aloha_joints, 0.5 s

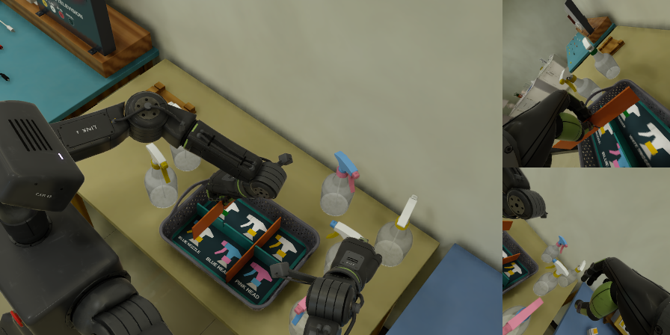R joints -20 82 37 123 78 -56 10, 443 -366 351, 29 1 -96, 90 34 28, 36, tips 15 21 124, 24 73 126, 6 73 125, -10 40 66, -21 39 60. L joints 88 -10 -110 59 94 -115 163, 448 10 169, -14 8 -99, 12 -99 -9, 0, tips 15 -43 124, 23 -54 125, 7 -54 125, -10 -42 56, -22 -42 51. Torso joints 460. Base. Camera -43 -572 1313, 43 43 -80, 73 -69 2
[1.539, -0.176, -1.917, 1.035, 1.642, -2.007, 2.836, 0.00, 0.015, -0.043, 0.124, 0.023, -0.054, 0.125, 0.007, -0.054, 0.125, -0.010, -0.042, 0.056, -0.022, -0.042, 0.051, -0.354, 1.429, 0.644, 2.153, 1.368, -0.982, 0.177, 0.38, 0.015, 0.021, 0.124, 0.024, 0.073, 0.126, 0.006, 0.073, 0.125, -0.010, 0.040, 0.066, -0.021, 0.039, 0.060, 0.460, 0.000, 0.000, 0.000]

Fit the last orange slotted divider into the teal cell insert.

[1.398, -0.197, -1.860, 0.942, 1.486, -2.009, 2.813, 0.00, 0.021, -0.083, 0.099, 0.018, -0.031, 0.113, 0.004, -0.034, 0.112, -0.011, -0.042, 0.056, -0.022, -0.042, 0.051, -0.354, 1.429, 0.644, 2.152, 1.368, -0.981, 0.176, 0.37, 0.015, 0.021, 0.124, 0.024, 0.073, 0.125, 0.006, 0.073, 0.125, -0.010, 0.040, 0.066, -0.021, 0.039, 0.060, 0.460, 0.000, 0.000, 0.000]
